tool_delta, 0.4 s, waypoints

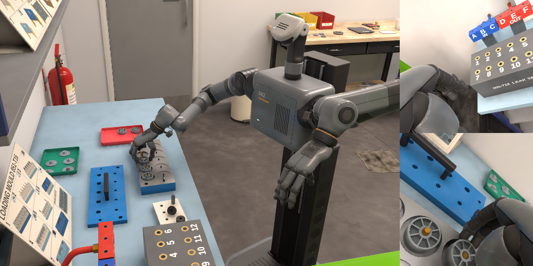R -231 871 1438, -3 100 3, -98 -2 -19, 40, tips 16 18 124, 26 75 125, 6 74 125, -14 43 56. L 256 598 840, 1 100 0, 79 -1 61, 96, tips 17 13 122, 29 -106 123, 6 -107 125, -18 -107 121. Base. Camera 928, 0 46 89, 100 -1 0

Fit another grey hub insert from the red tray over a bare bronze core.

R499501481501502500516t500493500i501507500m500509500r500499505 L500500500 B500500500
